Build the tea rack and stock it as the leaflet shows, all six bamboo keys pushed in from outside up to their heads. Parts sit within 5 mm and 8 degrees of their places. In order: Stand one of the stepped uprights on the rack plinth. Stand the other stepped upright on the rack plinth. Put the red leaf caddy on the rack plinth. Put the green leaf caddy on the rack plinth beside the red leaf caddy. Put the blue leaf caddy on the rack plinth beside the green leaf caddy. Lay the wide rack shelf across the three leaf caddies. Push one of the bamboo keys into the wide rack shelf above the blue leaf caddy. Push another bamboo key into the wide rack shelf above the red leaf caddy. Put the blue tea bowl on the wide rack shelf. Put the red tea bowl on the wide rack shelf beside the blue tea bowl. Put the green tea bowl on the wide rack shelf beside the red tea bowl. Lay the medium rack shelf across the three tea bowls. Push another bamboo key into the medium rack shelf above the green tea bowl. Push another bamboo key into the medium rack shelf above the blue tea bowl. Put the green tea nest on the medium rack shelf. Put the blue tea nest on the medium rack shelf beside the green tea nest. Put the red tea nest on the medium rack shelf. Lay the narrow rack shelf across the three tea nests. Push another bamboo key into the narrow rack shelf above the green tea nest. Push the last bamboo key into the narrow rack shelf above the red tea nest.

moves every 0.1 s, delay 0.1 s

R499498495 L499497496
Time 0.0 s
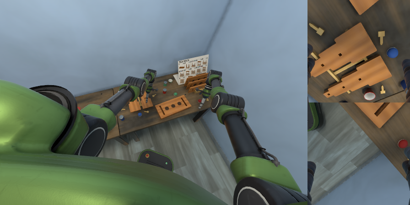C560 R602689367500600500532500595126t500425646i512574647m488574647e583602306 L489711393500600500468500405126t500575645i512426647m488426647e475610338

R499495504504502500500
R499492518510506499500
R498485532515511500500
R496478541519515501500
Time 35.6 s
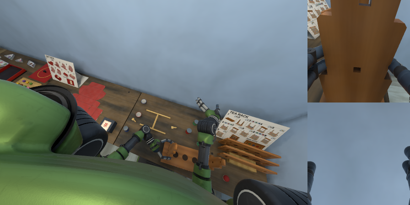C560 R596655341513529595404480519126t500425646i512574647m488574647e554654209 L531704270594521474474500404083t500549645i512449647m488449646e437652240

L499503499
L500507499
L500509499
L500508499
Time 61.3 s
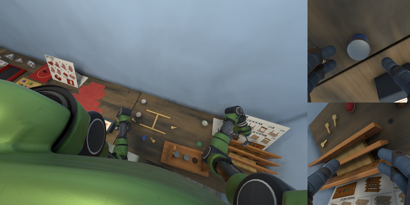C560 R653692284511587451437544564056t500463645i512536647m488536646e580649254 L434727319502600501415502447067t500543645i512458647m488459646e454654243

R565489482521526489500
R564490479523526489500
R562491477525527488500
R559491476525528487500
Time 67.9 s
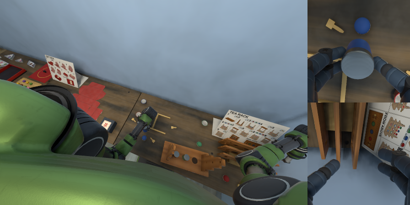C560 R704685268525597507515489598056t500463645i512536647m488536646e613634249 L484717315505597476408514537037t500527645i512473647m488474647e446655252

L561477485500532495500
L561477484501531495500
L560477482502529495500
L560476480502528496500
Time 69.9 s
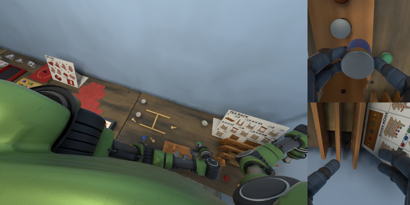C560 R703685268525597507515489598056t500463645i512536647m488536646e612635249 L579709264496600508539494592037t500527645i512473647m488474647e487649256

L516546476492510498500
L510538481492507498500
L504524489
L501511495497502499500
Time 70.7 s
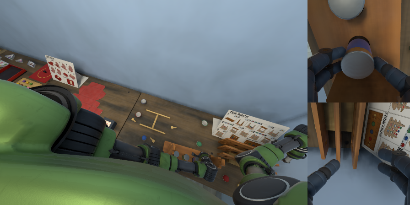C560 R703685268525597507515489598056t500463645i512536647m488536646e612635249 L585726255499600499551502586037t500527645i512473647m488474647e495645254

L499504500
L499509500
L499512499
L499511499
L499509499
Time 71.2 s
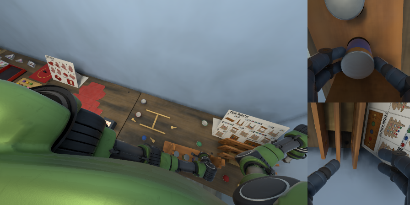C560 R703685268525597507515489598056t500463645i512536647m488536646e612635249 L585729255499600498551502586037t500527645i512473647m488474647e496645254

L500507500
L499504500
hold
R498499499
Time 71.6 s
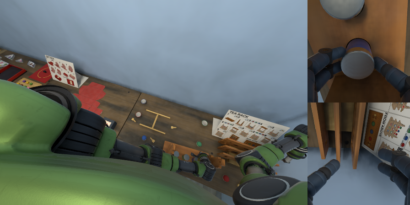C560 R703685268525597507515489598056t500463645i512536647m488536646e612635249 L585732255499600498551502586037t500527645i512473646m488474647e498644254

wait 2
Rt500508500i500492500m500492500 Lt500496499i500504499m500503499
Rt500512500i500488500m500488500 Lt500501500i500501500m500501500
Rt500512500i500488500m500488500 Lt500502500i500499500m500498500
Rt500504500i500496500m500497500 Lt500503500i500497500m500497500
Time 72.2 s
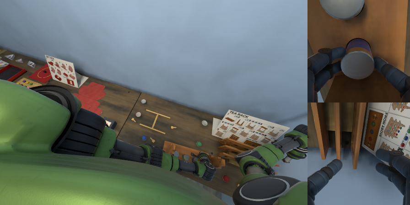C560 R703685268525597507515489598044t500469645i512531647m488530646e612635249 L586732255499600498551502586038t500528645i512473646m488473647e498644254

Rt500503499i500497499m500498499 Lt500503500i500496500m500496500
Rt500502500i500496500m500497500 Lt500508500i500492500m500492500
Rt500504500i500495500
Rt500503501m500497501
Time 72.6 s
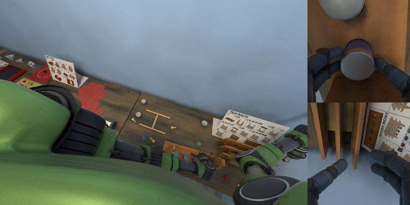C560 R703685268525597507515489598032t500475645i512524646m488524646e612635249 L585732255499600498551502586046t500532645i512469647m488469647e497644254

Rt500500501i500499500m500500501 Lt500502501
Rt500504499i500497499m500497499
Rt500502500i500499500m500499500 Lm500499500
Rt500505498i500496499m500496499
Rt500501500i500500501m500499500 L499491499
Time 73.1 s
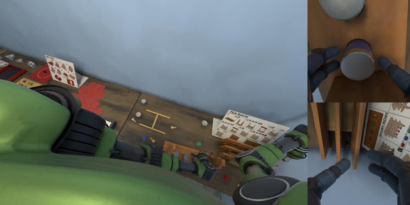C560 R703685268525597507515489598024t500480645i512520646m488521646e612635249 L585732255499600498551502586056t500538646i512464646m488464647e497644254

Rt500499500 L499477499
L499461500500498499500
Rt500498501i500501500 L499450502498494497500
L499444508497491494500
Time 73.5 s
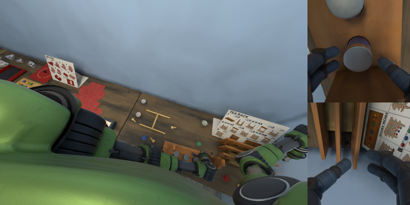C560 R703685268525597507515489598023t500480645i512520647m488520646e612635249 L585726255499600499550502586056t500537646i512464646m488464647e495645254

L502442516497490492500
L505443526498490492500
R499499499500500499500 L508446534497491492500
L510449540496493493500
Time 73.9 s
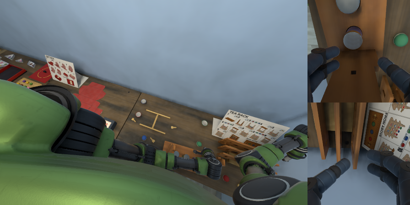C560 R703685268525597507515489598024t500479646i512520647m488520646e612635249 L587706260508600496541501591056t500537646i512464646m488464647e489648257

L511452544495494493500
L513454546496495495500
L514456546
L516457546499498500500
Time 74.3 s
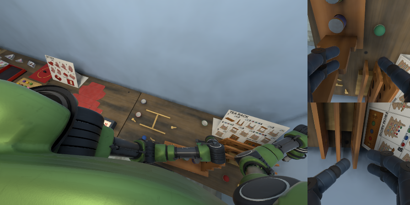C560 R703685268525596507515489598024t500479646i512520647m488520646e611635249 L591689275517598491533503594056t500537646i512464646m488464647e490648262

L516457546501499503500
R495504502500502500500 L517457546502500505500
R488515508500506500500 L517456546503501507500
R480527514500510500500 L517456545503501507500
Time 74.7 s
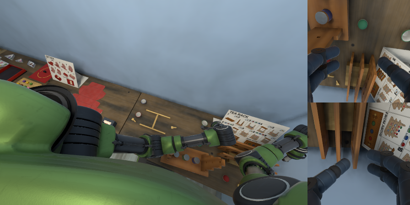C560 R703686268526596506516489598024t500479646i512520647m488520646e611635248 L597674291515599491532504595056t500537646i512464646m488464647e500642268

R473535518500512499500 L516455545503502507500
R472537519500513499500 L515455545502502506500
R474533516500511498500 L514454545502503506500
R481522511500508498500 L514454544502503505500
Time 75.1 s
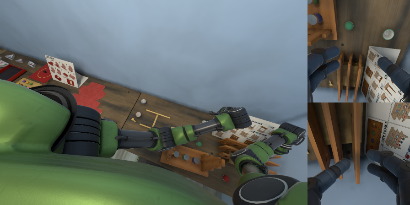C560 R695697274527596503529489595024t500479646i512520647m488520646e607637251 L603659308506600494533504594056t500537646i512464646m488464647e514631275

R489512505 L513454543502503504500
R495503501500502500500 L511457539502503503500
L509463533502502502500
L506474523502502501500
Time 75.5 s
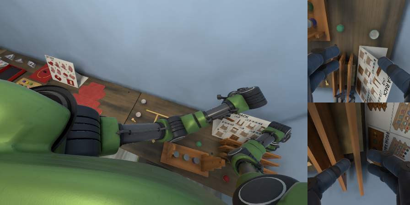C560 R691703277529596500535489593024t500479646i512520647m488520646e605638251 L608643323500600495537504593056t500537646i512464646m488464647e524618284

L502485513
L499494504
hold
hold
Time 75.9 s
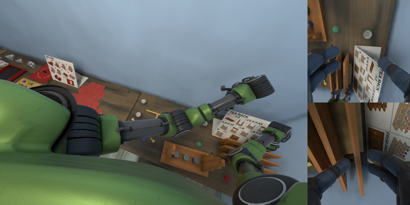C560 R691703277528596500536489593024t500479646i512520647m488520646e605638251 L609636330498600497538503592056t500537646i512464646m488464647e527612287

hold
hold
R498505500
R498512500
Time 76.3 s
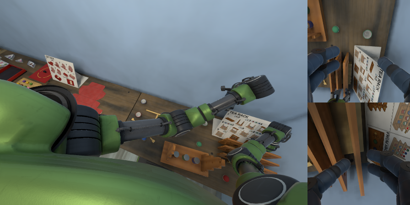C560 R691703277528596500536489593024t500479646i512520647m488520646e605638252 L609636329499600497538503592056t500537646i512464646m488464647e527612288

R498520500
R498526500
R498530499
R498531499
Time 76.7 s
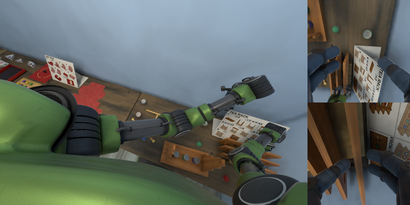C560 R690711277528596500536489593024t500479646i512520647m488520646e606637252 L609636329499600497538503592056t500537646i512464646m488464647e527612287

R499529499
R499526499
R498517499
hold
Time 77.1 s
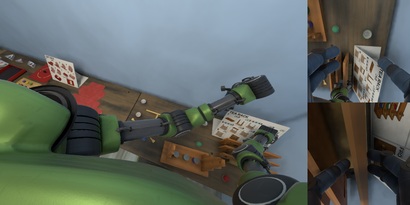C560 R691722277528596500536489593024t500479646i512520647m488520646e610634254 L609636329499600497538503592056t500537646i512464646m488464647e527612287

hold
hold
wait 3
R499497499
hold
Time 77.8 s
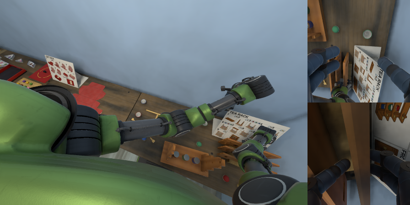C560 R690723277528596500536489593024t500479646i512520647m488520646e611633255 L609636329499600497538503592056t500537646i512464646m488464647e527612287

hold
hold
Rt500504500i500495500m500497501
Rt500505500m500496501
Rt500505500i500495500m500496500
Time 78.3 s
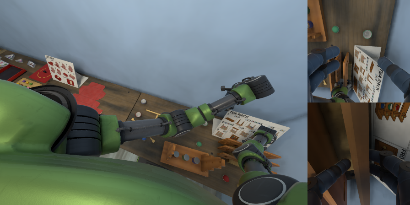C560 R691723277528596500536489593021t500481646i512518647m488519647e611633255 L609636329499600497538503592056t500537646i512464646m488464647e527612287

Rt500505500i500494500m500494500
Rt500505500i500495500m500494500
Rt500505500i500494500m500495500
Rt500501500i500497500m500494500
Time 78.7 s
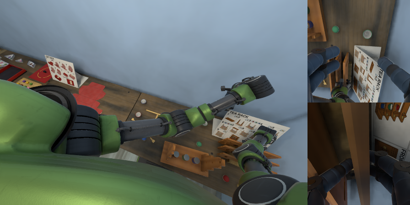C560 R690723277528596500536489593009t500486646i512512647m488513647e611633255 L609636329499600497538503592056t500537646i512464646m488464647e527612287

Rt500510496i500492497m500492497
R498499499t500520490i500485493m500485493
Rt500527484i500479489m500479489
R498497499
R498488499t500526485i500479489m500479489
R498477499
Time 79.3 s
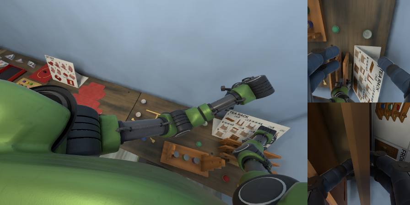C560 R690723277528596500536489593006t500488645i512511647m488511647e610633255 L609636329499600497538503592056t500537646i512464646m488464647e527612287

R498468500500500500500t500525486
R497464499
R498465499
R498469499
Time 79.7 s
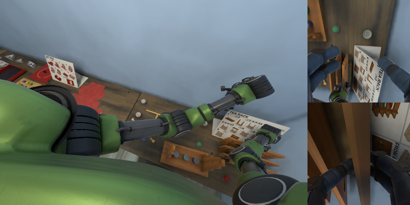C560 R690715277528596500536489593006t500488645i512511647m488511647e606636253 L609636329499600497538503592056t500537646i512464646m488464647e527612287

R499479499
hold
hold
hold
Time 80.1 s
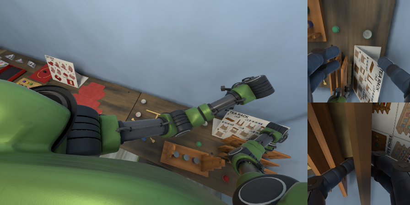C560 R690707277528596500536489593006t500488645i512511647m488511647e605638252 L609636329499600497538503592056t500537646i512464646m488464647e527612287

R498496500
hold
R495492505498497499500 L491501504499498499500t500491500i500508500m500508500
R490486513493492497500 L480504513497495497500t500497499i500502500m500502500
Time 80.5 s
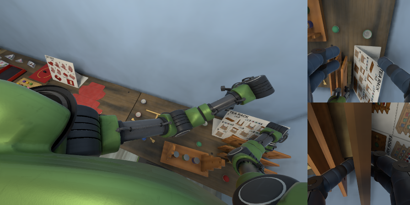C560 R690707277528596500535490593006t500488645i512511647m488511647e605638252 L609636329499600497538503592056t500537646i512464646m488464647e527612287

R483477524488486494500 L466507524494492495500t500494499i500505500m500505500
R476469533483481491500 L454510533493489494500t500495500i500505500m500505500
R471463538481479488500 L447511537493488492500
R466460539481479485500 L444511538494487491500t500499500i500501500m500501500
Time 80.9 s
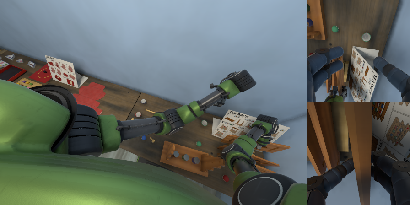C560 R684700285535593491518502598006t500488645i512511647m488511647e599640255 L598639338505599491529507596042t500530645i512470647m488470647e520619292

R464458537484480482500 L444510536495486490500t500496499i500503499m500503499
R460456533486482479500 L445510534496486489500t500499500i500502500m500502500
R458455528490483477500 L444510533497485488500t500497500m500503500
R455454524494483476500 L443509533498485487500t500494499i500504499m500505499
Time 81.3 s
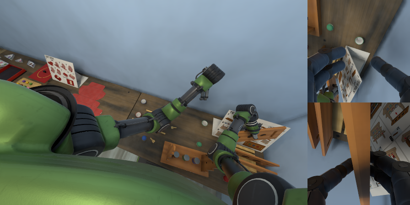C560 R673685297558580485497520598006t500488645i512511646m488511647e586645257 L580643350520597487513510599036t500527645i512473646m488473646e506630296

R453454520498483476500 L442509533500484487500t500501500i500501500m500501500
R451453517501482476500 L442508532501484487500
R451453514504481476500 L441508531502483486500i500499501
R451453511505480478500 L441507529503483486500
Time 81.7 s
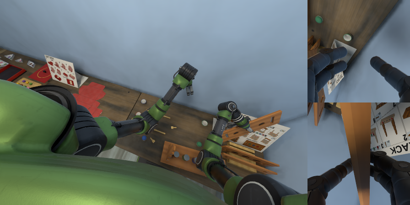C560 R658669305580560499483525595006t500488645i512511646m488511647e571652249 L560647362538592492496510599035t500527645i512475646m488475646e491639297

R452453509507479479500 L440507528504482485500
R452453508508477481500 L440506527505481485500
R452454507508476483500 L440506526505480485500
R452454506508476484500 L439505525506480485500
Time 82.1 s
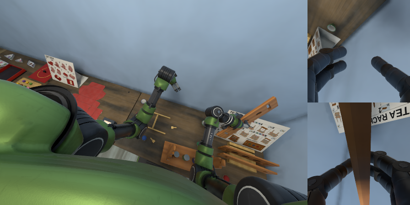C560 R641652310589538526464523590006t500488645i512511646m488511647e560655233 L540649373554584507475508597036t500527645i512474647m488475646e476647293

R456458505508478486500 L439504524507480485500
R462463504507480489500 L439503522508480485500
R473474502505485493500 L439503520509479485500
R486485500503492496500 L439502519509479485500
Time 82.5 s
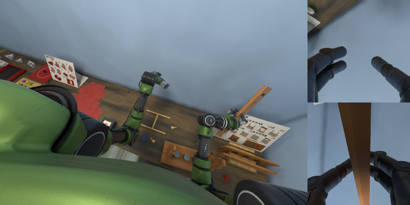C560 R627638313583522551444522580006t500488645i512511646m488511647e556656218 L519650382564571528454507588036t500527645i512474647m488475646e464652284

L444502516509481486500
L452501513508484488500
Rt500525487i500479490m500478489 L466500508506488492500
R499499499 L481499504
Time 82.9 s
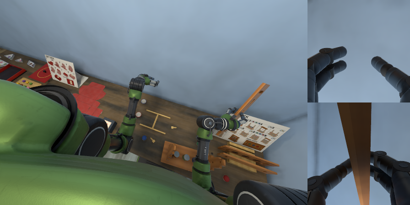C560 R625636313581519556441522578005t500488645i512511646m488511647e556655214 L501651389566557549437508577036t500527645i512474647m488475646e456655273

R499499499501500499500 L493499501502497498500
hold
hold
R499498498500500499500
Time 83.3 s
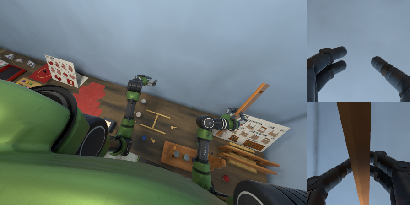C560 R624636313581519556441522578006t500488645i512511646m488511647e556655214 L497651390566554553434508575036t500527645i512474647m488475646e455655270

hold
hold
L499499498
R500499498
L500498498
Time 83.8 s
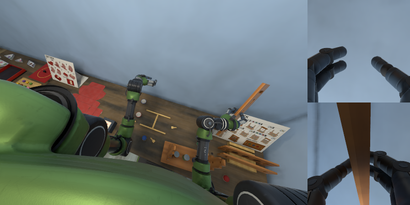C560 R624636313581519556441522578006t500488645i512511646m488511647e556655214 L498651389566554553434508575036t500527645i512474647m488475646e455655270

hold
hold
L499499499
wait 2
B495496500
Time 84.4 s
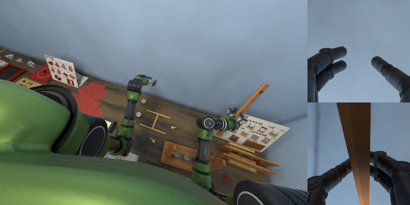C560 R625636313581519556441522578006t500488645i512511646m488511647e556655214 L498650389566554553434508575036t500527645i512474647m488475646e455655270

B487489500
B478480500
Rm500477488 B470472500
B462465500
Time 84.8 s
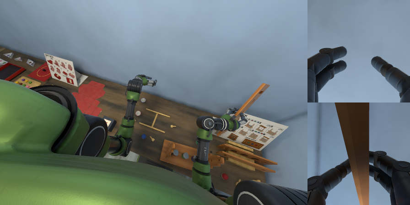C560 R625636311581519555441523578006t500488645i512511646m488511647e557655211 L498651388566554553434508575036t500527645i512474647m488475646e456655267

B457461500
B454458500
B452456500
R499499502 B452456500
